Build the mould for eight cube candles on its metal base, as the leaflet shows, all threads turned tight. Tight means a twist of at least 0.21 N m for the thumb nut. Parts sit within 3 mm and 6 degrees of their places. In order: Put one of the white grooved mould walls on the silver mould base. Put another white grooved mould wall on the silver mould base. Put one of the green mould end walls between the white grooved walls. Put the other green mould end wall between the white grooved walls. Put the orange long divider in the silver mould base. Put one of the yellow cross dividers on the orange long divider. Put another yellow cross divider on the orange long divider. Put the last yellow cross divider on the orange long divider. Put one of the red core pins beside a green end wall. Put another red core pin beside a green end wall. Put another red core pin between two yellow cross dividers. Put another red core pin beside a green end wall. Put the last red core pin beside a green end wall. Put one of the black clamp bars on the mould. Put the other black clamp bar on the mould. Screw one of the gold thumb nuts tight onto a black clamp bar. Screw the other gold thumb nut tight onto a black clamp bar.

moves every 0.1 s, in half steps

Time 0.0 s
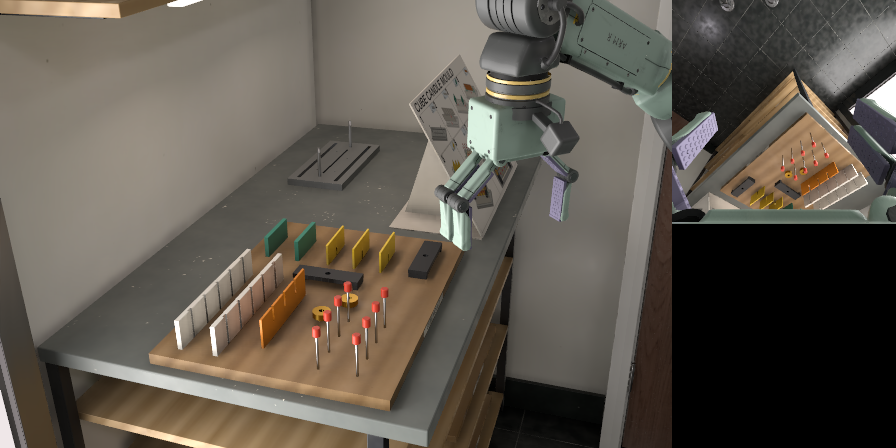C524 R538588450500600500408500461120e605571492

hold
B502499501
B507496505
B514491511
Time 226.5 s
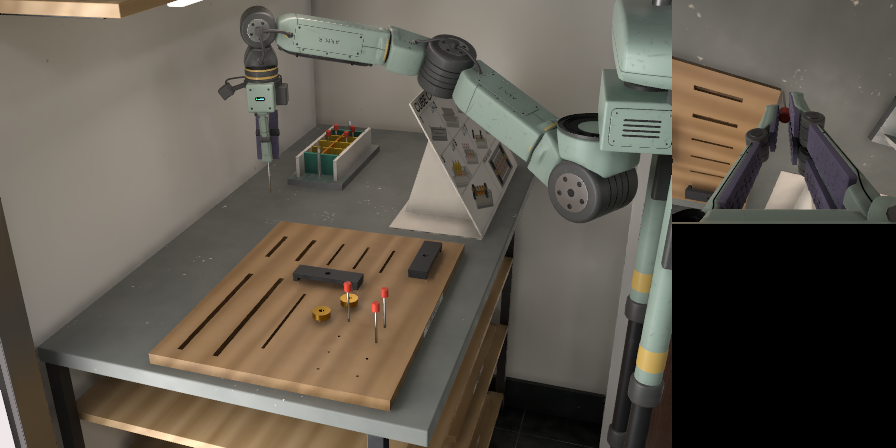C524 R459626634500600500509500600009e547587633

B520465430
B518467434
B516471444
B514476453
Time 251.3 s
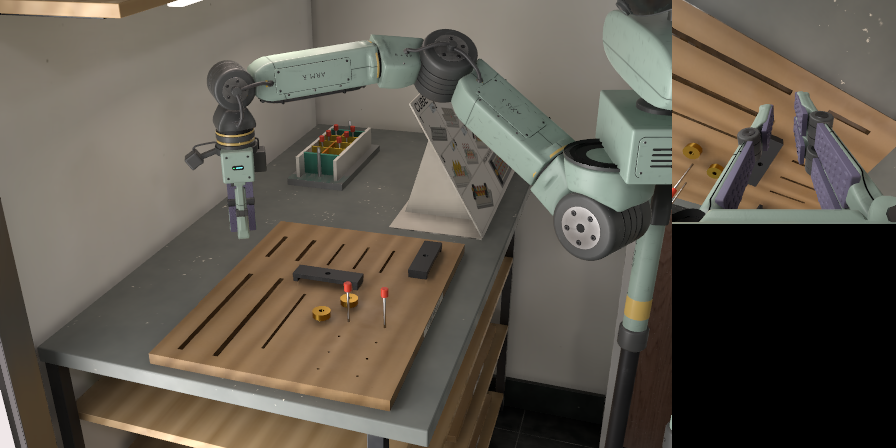C524 R451637566500600501487499599020e538576586

hold
hold
hold
hold
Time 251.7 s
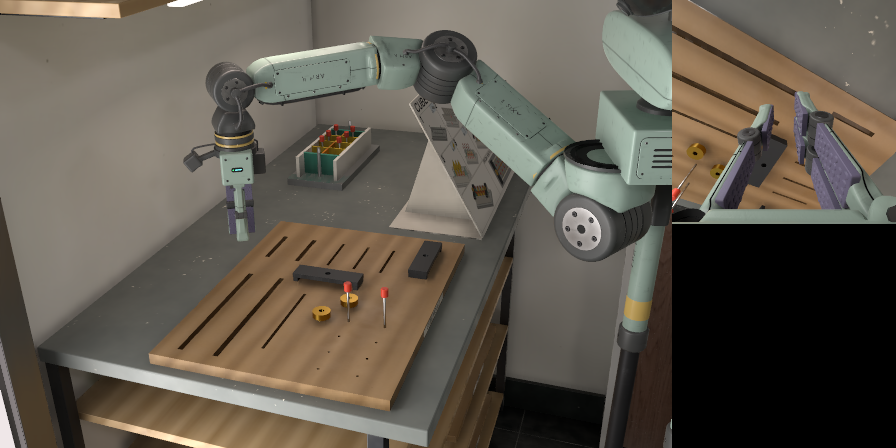C524 R450637564500600500486500599020e538576586

hold
hold
R518500484500488500504e510504512
R541500465500474500500e521510529
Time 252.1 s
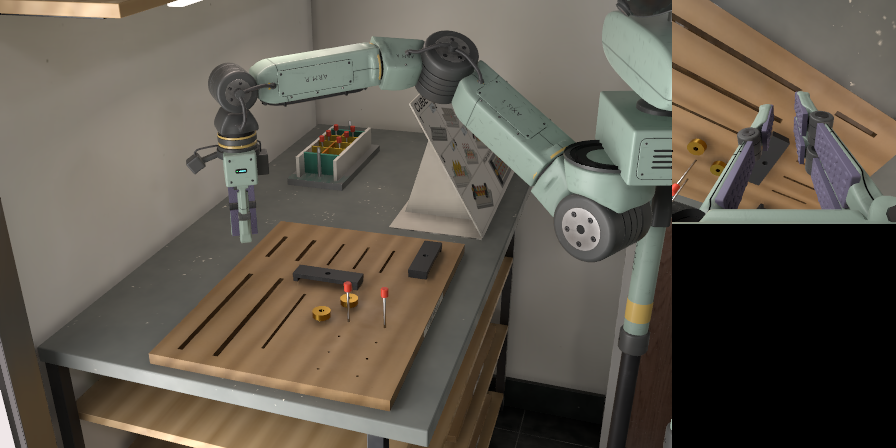C524 R452637562500600500483500598021e539577587

R561500447500458500500e527520541
R576502434500448498500e523540549
R586502426500442498500e513564552
R588500424500440498500e505566542
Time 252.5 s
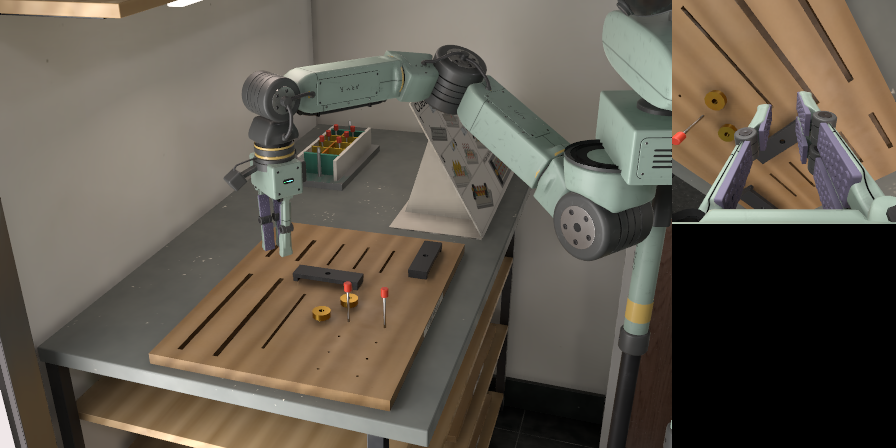C524 R467637549500600500449499586024e544585597

R588500424500438498500e505540526
R588500424500438498500e506516512
R586500426498442498500
R578502434498448496500
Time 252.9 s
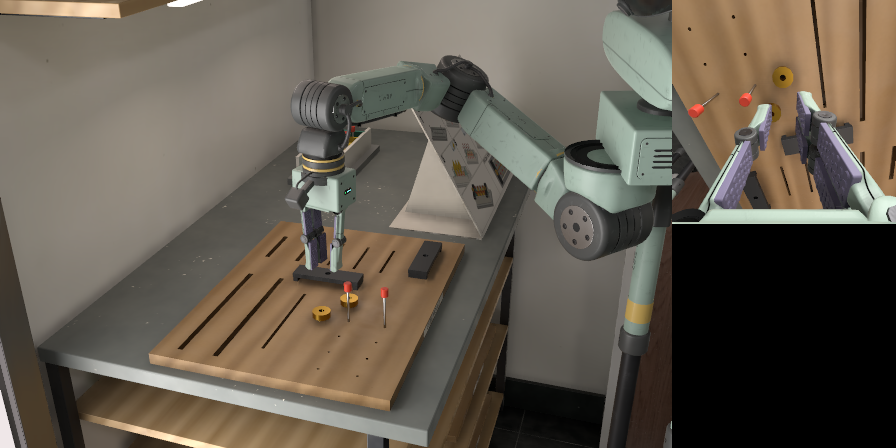C524 R489637532499600500414499551024e545590601

R555508451500458496500
R531512471500472496500
R514508486498486498500
hold
